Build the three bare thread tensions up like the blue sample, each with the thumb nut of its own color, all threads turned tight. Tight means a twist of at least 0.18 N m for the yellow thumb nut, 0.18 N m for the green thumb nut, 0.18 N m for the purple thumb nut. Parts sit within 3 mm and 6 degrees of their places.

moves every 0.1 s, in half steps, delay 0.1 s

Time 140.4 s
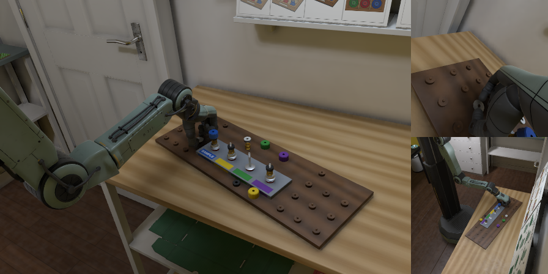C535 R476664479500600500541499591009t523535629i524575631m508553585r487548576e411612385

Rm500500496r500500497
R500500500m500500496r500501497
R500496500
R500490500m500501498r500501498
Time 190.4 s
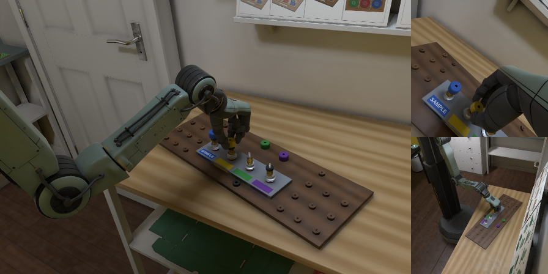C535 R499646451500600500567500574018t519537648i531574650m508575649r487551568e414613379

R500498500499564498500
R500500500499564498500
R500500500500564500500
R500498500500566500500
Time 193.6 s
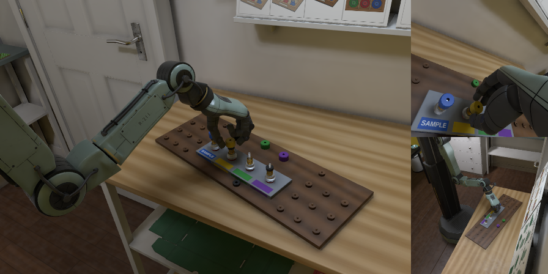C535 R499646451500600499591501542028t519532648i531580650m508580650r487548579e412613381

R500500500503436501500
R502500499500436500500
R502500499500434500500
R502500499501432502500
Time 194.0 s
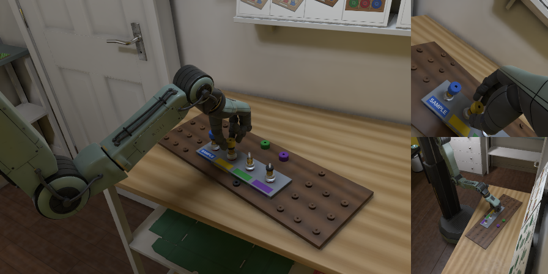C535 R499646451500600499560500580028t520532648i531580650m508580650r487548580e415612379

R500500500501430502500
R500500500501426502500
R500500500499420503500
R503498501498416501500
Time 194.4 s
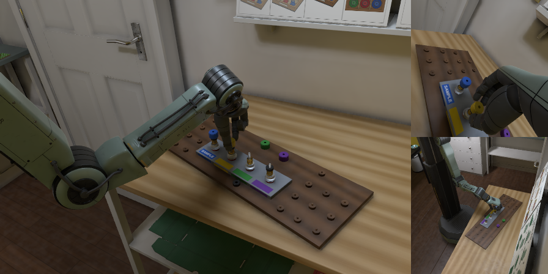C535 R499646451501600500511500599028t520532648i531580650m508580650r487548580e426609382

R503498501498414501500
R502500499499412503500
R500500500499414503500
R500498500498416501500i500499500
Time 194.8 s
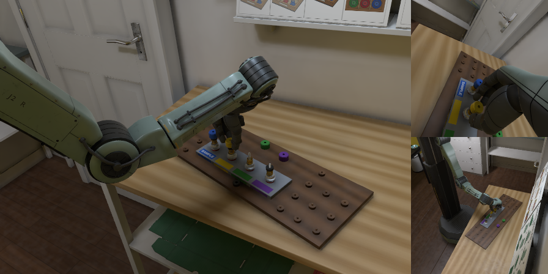C535 R499646451500600500448500586028t520532648i531580650m508580650r487548580e443600390

R498498501498440501500t500503500i500495500m501496500
R498498501498476501500t500504500i500495500
Rt500504500i500494500m500495500
R500498500500502500500t500499500i500494500m500495500
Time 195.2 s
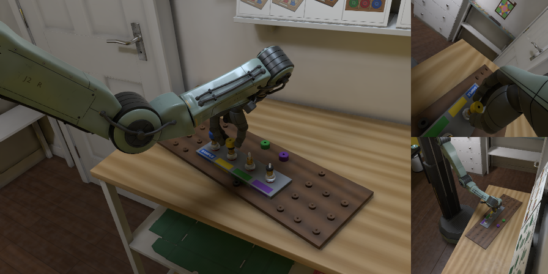C535 R499646451500600500417500556022t520534649i531575650m509576650r487548580e452591397

Rt500501500i500499500m500499500
R502500499500504500500t501509498i499497498m500497498r500500498
R502500499500530500500t502517496i498494497m499494497r500500496
R500500500500562500500t502519494i498491496m499492496
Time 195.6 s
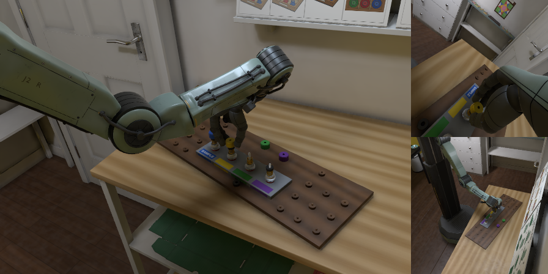C535 R499646451500600500418500557021t519535649i531574650m508575650r487548579e452592397

R499498498500580500500i498490497r500500496
R499498498500588500500m500492497r500500497
R498500501500588500500t502517495m500491497r500500497
R500498500501586497500i499489497r500501497
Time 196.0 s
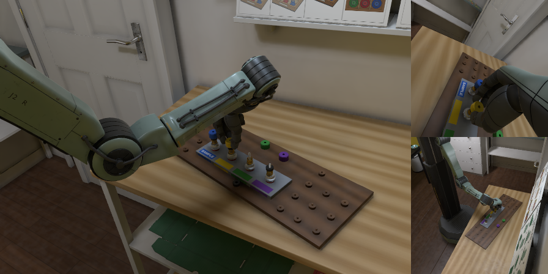C535 R499646451499600500461500592018t519537648i531574650m508575649r487549574e440602388

R500498500501582497500
R500500500500576500500r500501497
R500500500500572500500
R499500498499570498500i498491497r500501497
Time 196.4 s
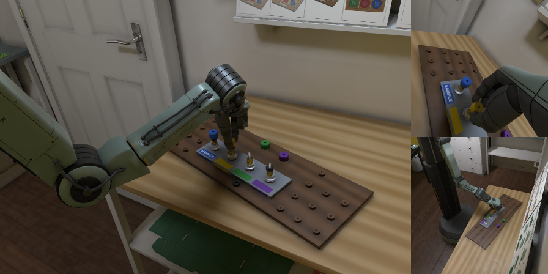C535 R499646451499600500522500598018t519536648i532573650m508574650r487550571e424610381

R499500498499568498500
R500500500499566498500
R500498500499564498500i498490497r500501499
R500498500500564500500
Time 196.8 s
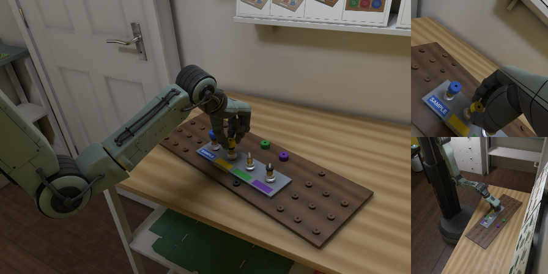C535 R499646451500600500572500569018t519537648i531573650m508574650r487551568e413613379

R500500500500564500500
R500500500499564498500
R500500500499564498500
R500500500500566500500
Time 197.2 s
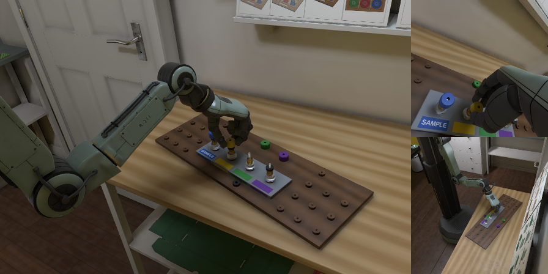C535 R499646451500600500594500534018t519536648i531573650m508574650r487552567e411613381

R500500500498570501500
R500500500498572501500
R500500500500576500500
R500498500500580500500
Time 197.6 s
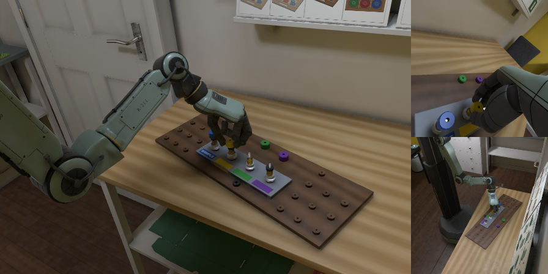C535 R499646451500600500597500475018t519536648i531573650m508574650r487552567e416610392

R500500500498582501500
R500500500498584501500
R500498500498574501500
R500498500498542501500
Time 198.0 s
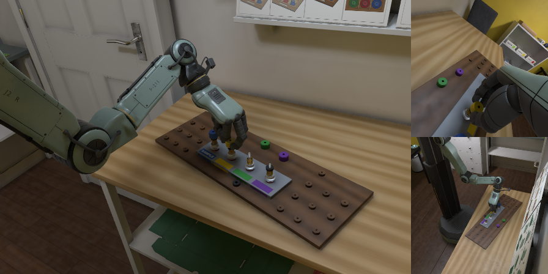C535 R499646451501600500569500428018t519536648i531573650m508574650r487552567e423604403

R500498500501512502500
R499498498
hold
Rt501512497i498494498m500495498
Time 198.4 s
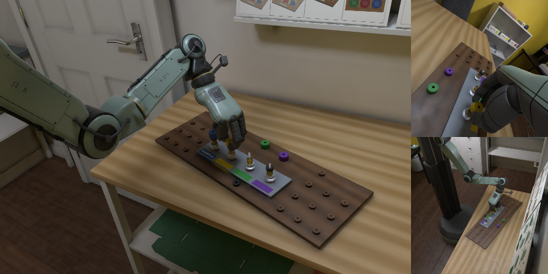C535 R499646451500600500554500416018t520536648i531573650m508574650r487552567e427601407

Rt500503500i500498500m500499500
R500498500500498500500t500499500i500501500m500501500
hold
R500500500500498500500i500501500m500501500
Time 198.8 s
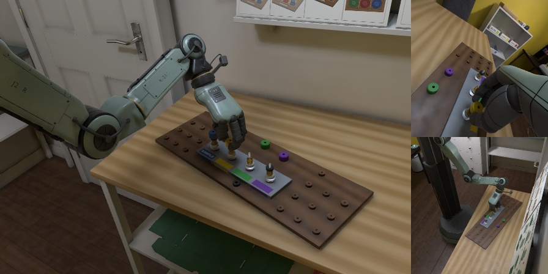C535 R499646451500600500555500417022t519534649i531575650m508576650r487552567e426601407

R500500500500496500500t500500499i500501500m500501500
R500500500500486500500t500497500i500504500m500504500
R500500500500456500500t500496500
R499500498500428500500t500498500r500499502
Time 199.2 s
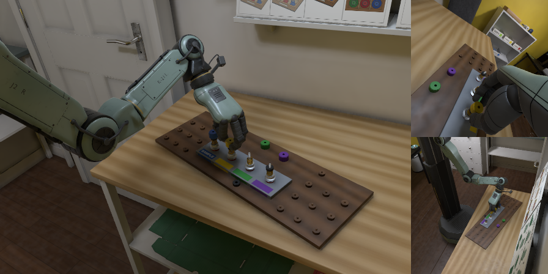C535 R499646452500600500568500427027t519532648i531578650m508579650r487552567e424603404

R498500497502418499500i500502500r500498506
R499500498502416499500t500501500i499501500r500497508
R500500500502418499500r500498508
R500500500502424499500r500499506
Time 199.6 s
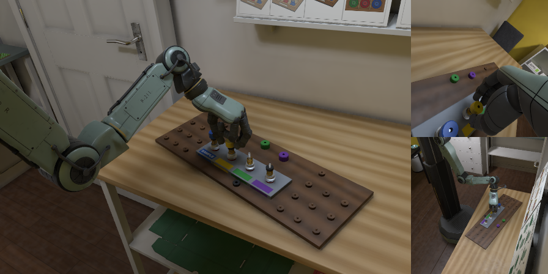C535 R499646451499600500596500473029t519532648i531580650m508580650r487549574e417609393

R500500500502428499500
R500500500502430499500r500500502
R501500497502434499500
R501500497500436500500
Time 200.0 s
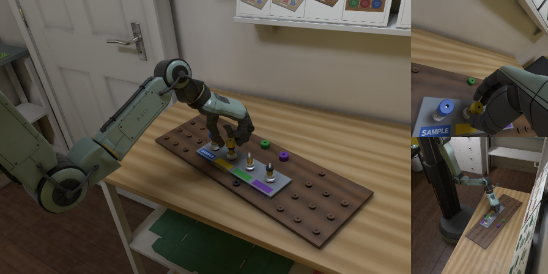C535 R499646451500600499596500526029t519532648i531580650m508580650r487548579e412613383

R500498500500436500500
R500500500503436501500
R502500499503436501500
R502500499501436502500
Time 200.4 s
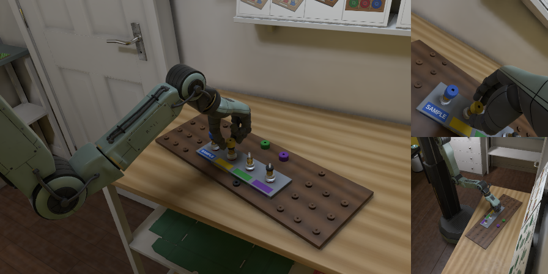C535 R499646451500600500573500569029t519532648i531580650m508580650r487548579e412613379

R500500500501434502500
R501500502501432502500
R503500501500430500500
R502500499500424500500
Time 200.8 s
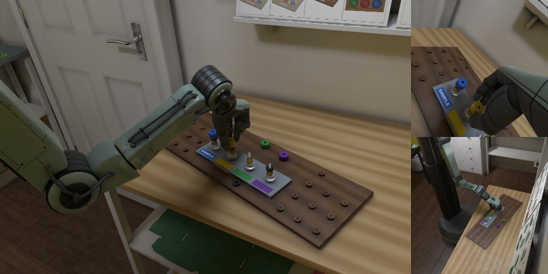C535 R499646451501600500523500597029t519532648i531580650m508580650r487548579e423610381

R502500499499420503500
R502500499499418503500
R500500500498414501500
R500498500498412501500
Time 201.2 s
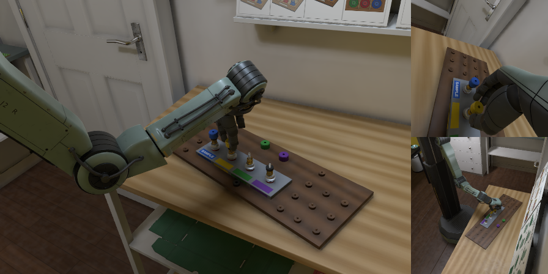C535 R499646451501600500462500592029t519532648i531580650m508580650r487548579e439603388

R501498502498414501500
R500498500499418503500i500497500m500498500
R500498500499448503500t500504501i500494500m500495500
R500498500498482501500i500494500m500495500
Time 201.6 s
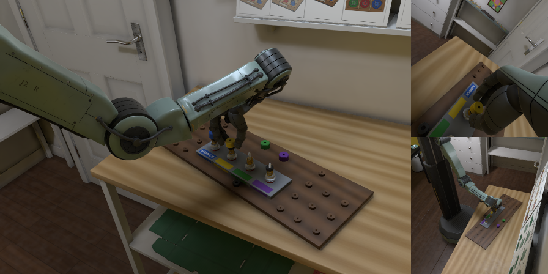C535 R499646451500600501420499560027t519532648i531578650m508579650r487548579e450594395

Rt500505500m500495500
R499500498499502498500i500497499m500498499
R500500500500504500500t501511497i499494498m500496498r500501498
R500500500500508500500t502517495i499491497m499493496r500500496
